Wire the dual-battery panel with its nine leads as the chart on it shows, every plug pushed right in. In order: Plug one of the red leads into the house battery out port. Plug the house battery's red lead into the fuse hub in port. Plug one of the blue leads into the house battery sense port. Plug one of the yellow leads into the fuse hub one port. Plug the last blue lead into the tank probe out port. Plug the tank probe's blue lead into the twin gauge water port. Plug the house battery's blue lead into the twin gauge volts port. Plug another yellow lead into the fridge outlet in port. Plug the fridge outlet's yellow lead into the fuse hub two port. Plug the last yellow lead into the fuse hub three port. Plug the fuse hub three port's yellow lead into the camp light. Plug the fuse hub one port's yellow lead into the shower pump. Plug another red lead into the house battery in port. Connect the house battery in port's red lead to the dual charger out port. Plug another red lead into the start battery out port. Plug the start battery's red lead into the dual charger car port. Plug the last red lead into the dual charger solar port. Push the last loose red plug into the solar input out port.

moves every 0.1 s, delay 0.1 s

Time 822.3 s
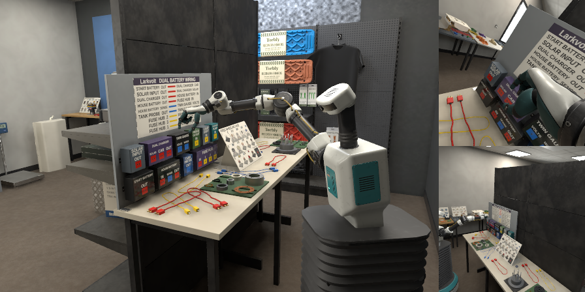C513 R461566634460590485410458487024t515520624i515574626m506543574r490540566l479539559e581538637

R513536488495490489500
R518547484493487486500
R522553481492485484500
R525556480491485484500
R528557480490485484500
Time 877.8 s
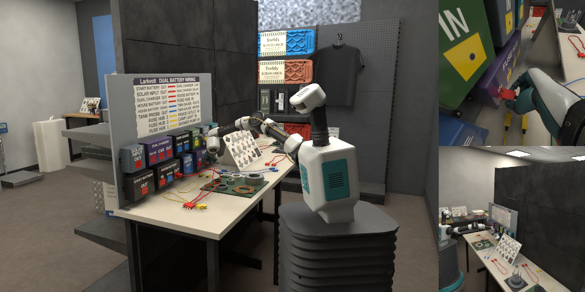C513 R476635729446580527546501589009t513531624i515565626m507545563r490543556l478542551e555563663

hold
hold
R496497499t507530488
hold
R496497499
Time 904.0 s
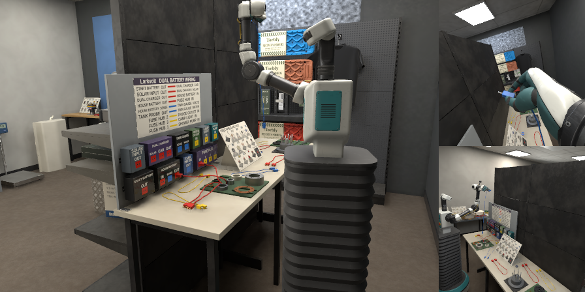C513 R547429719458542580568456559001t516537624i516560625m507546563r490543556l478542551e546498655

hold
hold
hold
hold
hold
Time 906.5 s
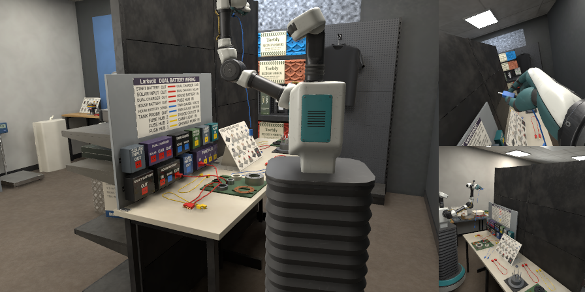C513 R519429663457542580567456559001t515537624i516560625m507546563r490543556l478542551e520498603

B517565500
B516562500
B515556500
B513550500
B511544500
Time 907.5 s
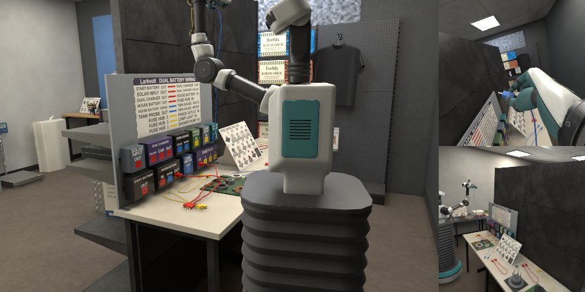C513 R497429618458542580568456559001t515537624i516560625m507546563r490543556l478542551e496498557

hold
hold
hold
R499497493
Rt504522491
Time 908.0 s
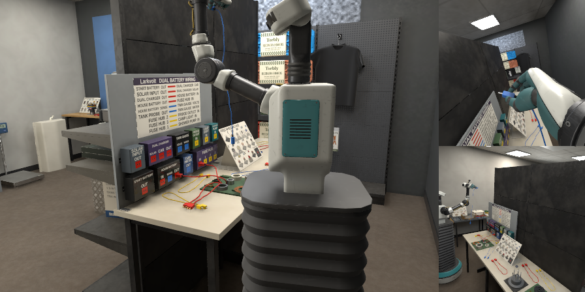C513 R497429620458542580568456559001t515537624i516560625m507546563r490543556l478542551e496498556

hold
hold
hold
hold
hold
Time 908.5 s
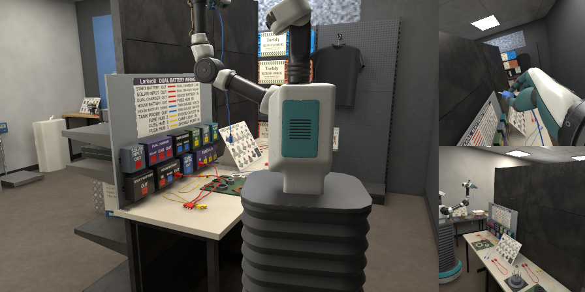C513 R497429619458542580568456559001t516537624i516560625m507546563r490543556l478542551e496498556

hold
hold
hold
hold
R501501498
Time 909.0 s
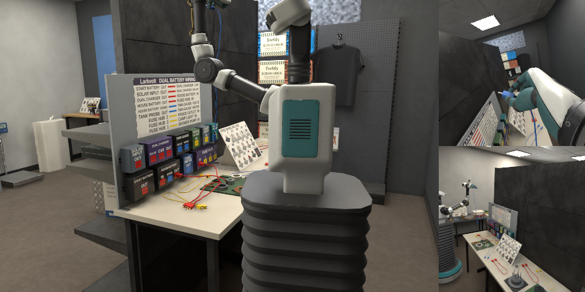C513 R497429619458542580568456559001t516537624i516560625m507546563r490543556l478542551e496498556

R501506498e500508502
R501512498e501514502
R501518498e501520502
R501521498e500523502
R501524498e499526503
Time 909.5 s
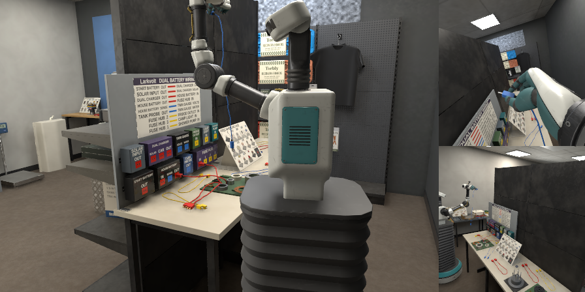C513 R496436619458542580568456559001t516537624i516560625m507546563r490543556l478542551e495503556

R501526498e498528503
R500526498e498528503
R500522498e499524503
R501519498e499521502
R501519498e499522502
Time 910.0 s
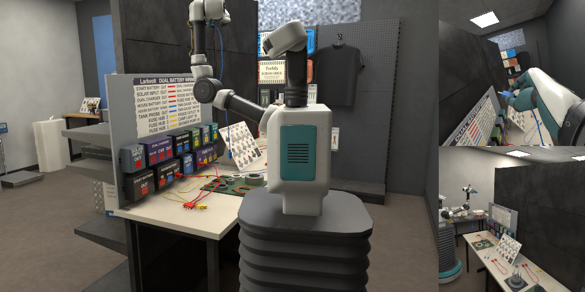C513 R496449619458542580568456559001t516537624i516560625m507546563r490543556l478542551e494516557

R501521498e499523503
R501522498e498524503
R501521498e498523503
R501522498500500499500e497524503
R501521498e497522503
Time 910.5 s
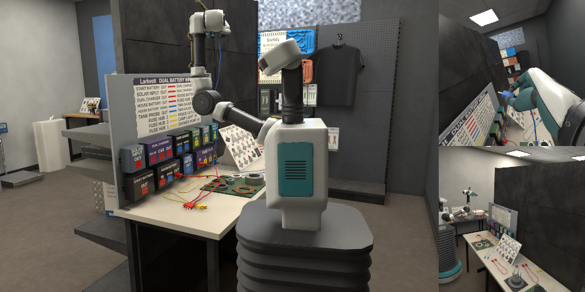C513 R496460619458542580568456559001t516537624i516560625m507546563r490543556l478542551e493527557

R501520498e497521503
R501518498e498520503
R501519498e497521503
R501519498e497521503
R501521499e496523504
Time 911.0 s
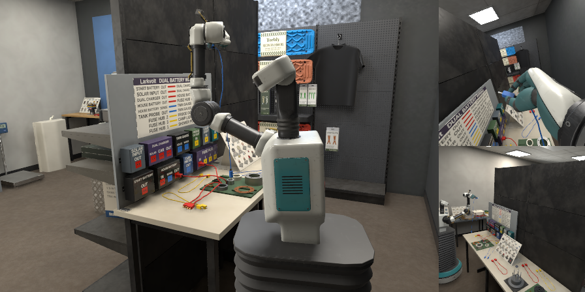C513 R496470619458543580567455559001t516537624i516560625m507546563r490543556l478542551e491538558

R501520498e496522503
R501520498e496522503
R501520498e496522503
R502520498e496522503
R503519498e496521503
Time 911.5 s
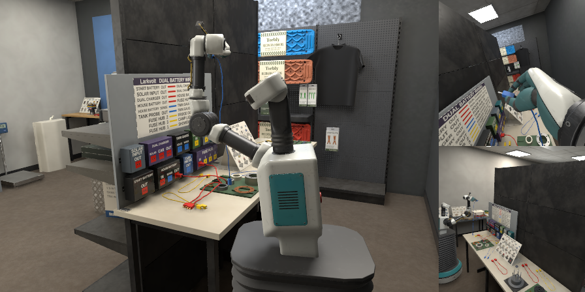C513 R496481619458543580567455559001t516537624i516560625m507546563r490543556l478542551e489548558

R503516498e497518502
R503511497500500501500e498513502
R503505497e499507501
R505499497
hold
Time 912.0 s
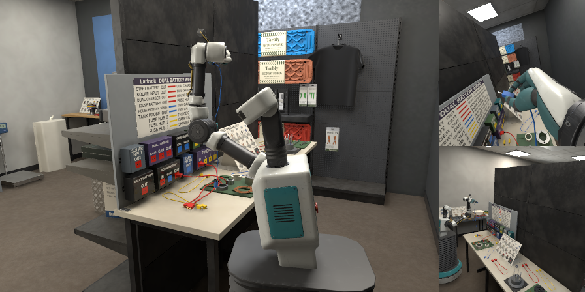C513 R497487619457542580568456559001t516537624i516560625m507546563r490543556l478542551e488555558

hold
hold
hold
hold
hold
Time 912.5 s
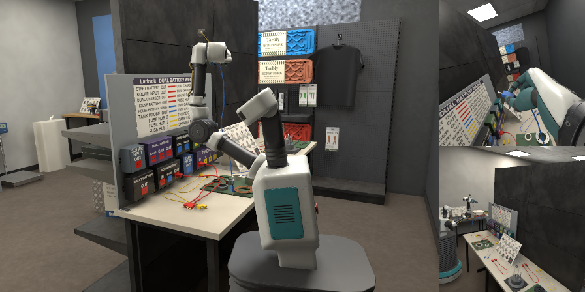C513 R497487619457543580568456559001t516537624i516560625m507546563r490543556l478542551e488555559

hold
hold
hold
hold
hold
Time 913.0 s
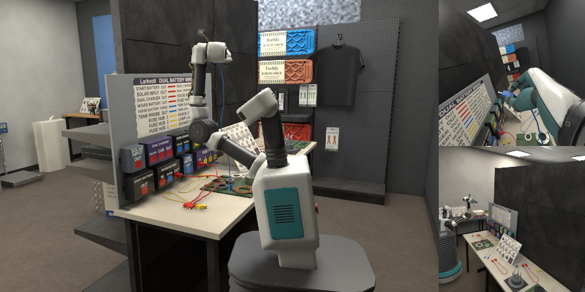C513 R497487619458543580568456559001t516537624i516560625m507546563r490543556l478542551e488555559

Rt502521492
hold
hold
hold
hold
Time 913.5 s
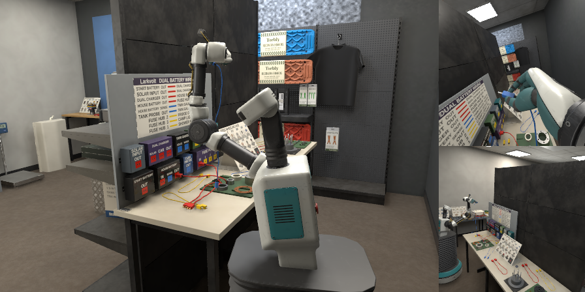C513 R497487619458543580568456559001t516536624i516559625m507546563r490543556l478542551e488555559

hold
hold
hold
hold
hold
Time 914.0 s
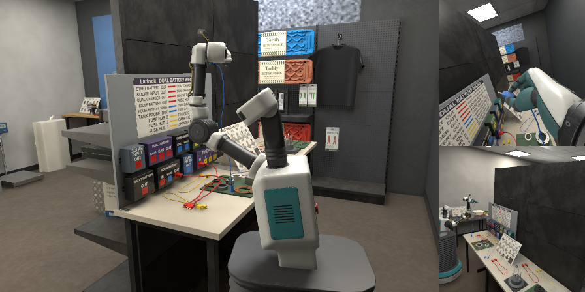C513 R497487619458543580568456559001t516536624i516559625m507546563r490543556l478542551e488555559

hold
hold
hold
hold
hold
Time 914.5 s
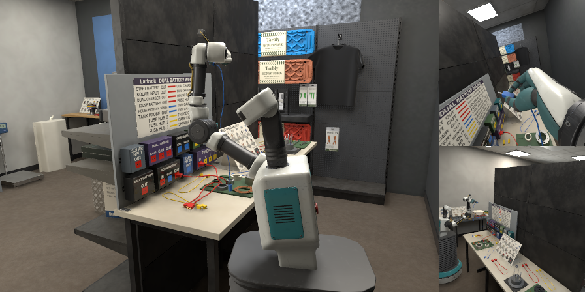C513 R497488619458543580568456559001t516536624i516559625m507546563r490543556l478542551e488555559

hold
hold
hold
hold
hold
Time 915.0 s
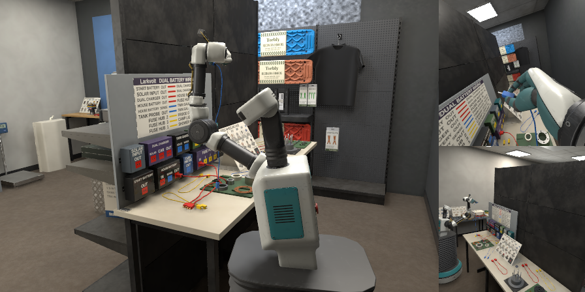C513 R497488619458543580568456559001t516536624i516559625m507546563r490543556l478542551e488555559

hold
R501498497
R500498493500500501500
R500498488500499502500
R500498482499499503500
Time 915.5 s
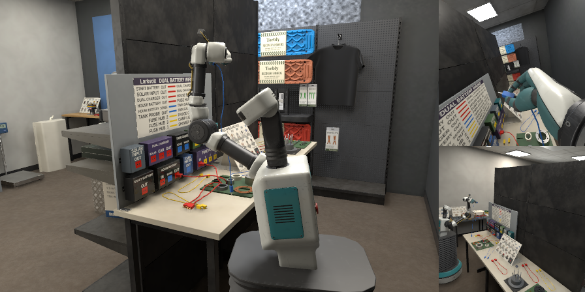C513 R497488618457542580568457559001t516536624i516559625m507546563r490543556l478542551e487555558

R499498477498499503500
R498498471497498504500
R499498468497498505500
R499499466497498506500
R499501468497498506500
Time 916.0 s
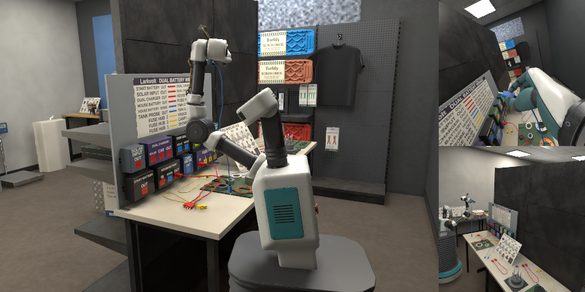C513 R496487606452542577569464563001t516536624i516559625m507546563r490543556l478542551e485553551

R499503471497498505500
R499504476496498505500
R500506483496500504500
R500508489495501504500
R500510498495502503500
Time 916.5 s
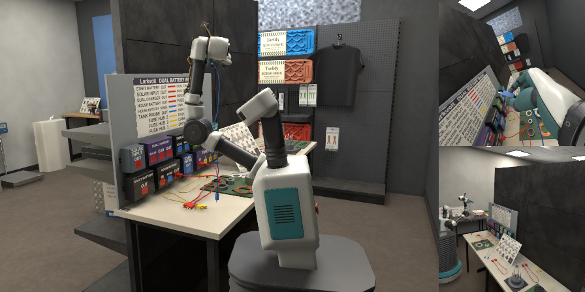C513 R495490595447542574570473566001t516536624i516559625m507546563r490543556l478542551e484552542

R501512506495503501500
R502514514495505499500
R502515520495506499500
R502516525495506499500
R503518529495507498500
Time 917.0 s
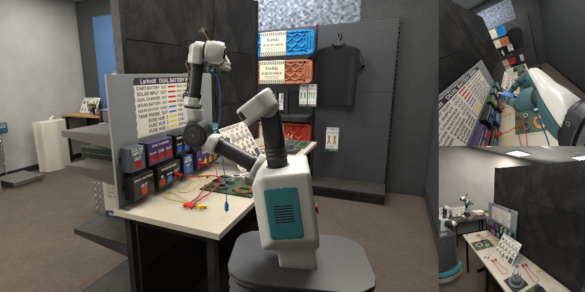C513 R495498601452548573575479563001t516536624i516559625m507546563r490543556l478542551e483556547

R505521536494508497500
R505523543495509496500
R506526549495509496500
R507528552496508496500
R508529553497507496500
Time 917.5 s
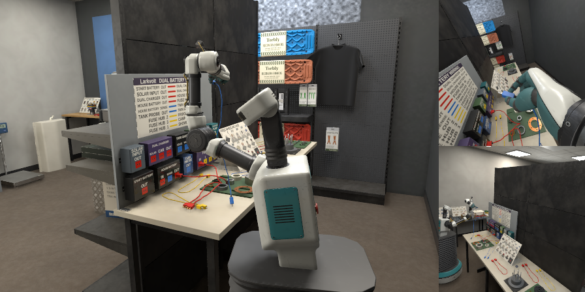C513 R497510622465557574582480554001t516536624i516559625m507546563r490543556l478542551e485564562

R508528552498506496500
R508529551498505496500
R508530551498504497500
R508532550499503497500
R509534549499502498500
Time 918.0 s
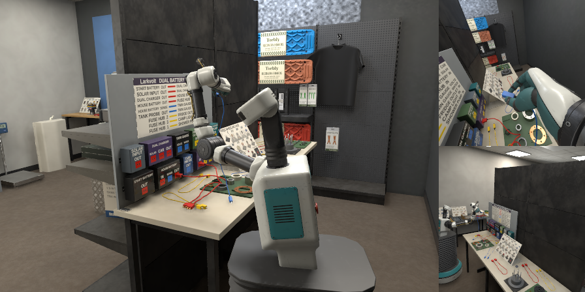C513 R500526648476562575585477547001t516536624i516559625m507546563r490543556l478542551e494577581

R508538546498501499500
R506541543496501500500
R499546536495499501500
R491549528493497501500
R481551519492494502500
